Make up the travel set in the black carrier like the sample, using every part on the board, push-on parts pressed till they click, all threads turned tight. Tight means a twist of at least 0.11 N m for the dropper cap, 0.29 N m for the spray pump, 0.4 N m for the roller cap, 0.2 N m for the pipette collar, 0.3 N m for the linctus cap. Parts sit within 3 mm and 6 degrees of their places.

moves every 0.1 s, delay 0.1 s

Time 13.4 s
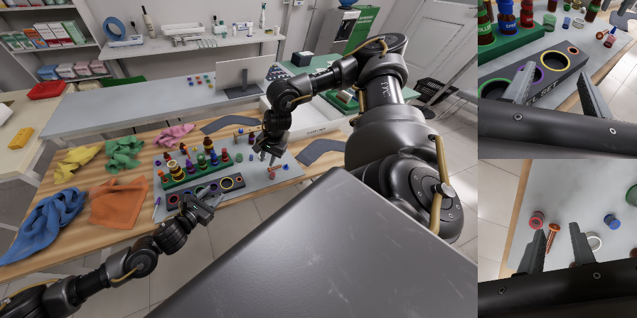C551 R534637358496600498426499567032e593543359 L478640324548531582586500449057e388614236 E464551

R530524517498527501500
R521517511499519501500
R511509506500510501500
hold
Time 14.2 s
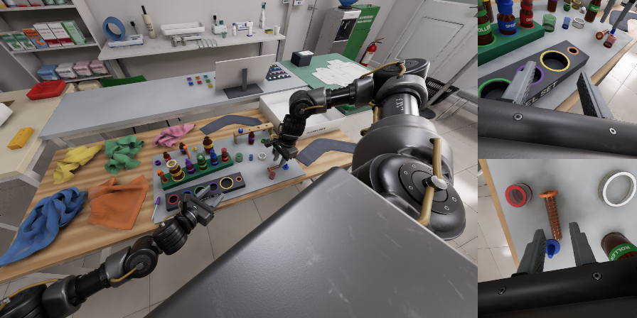C551 R546647365493600497454500589032e602549354 L479639324548531582586500449057e388614236 E464551

R500506498500503500500
R500514497500506500500
R500518497500505500500e498511500
R499517499e499512500
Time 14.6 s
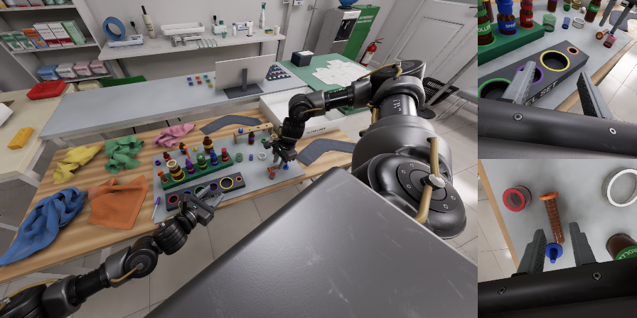C551 R546652364493600497459500591032e602551354 L479639324548531582586500449057e388614236 E464551

R500511500e498507501
hold
hold
hold
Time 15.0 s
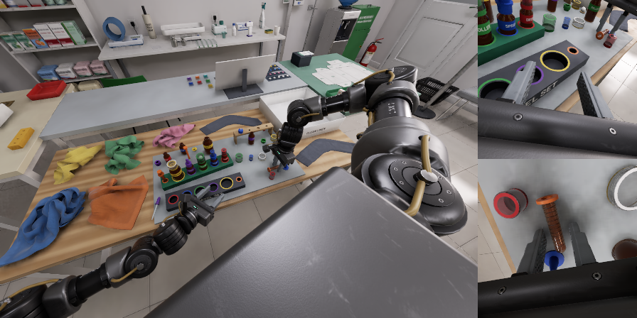C551 R546655364493600497459500591032e601553355 L478640324548531582586500449057e388615236 E464551

hold
R500500499500500500476
hold
hold
hold
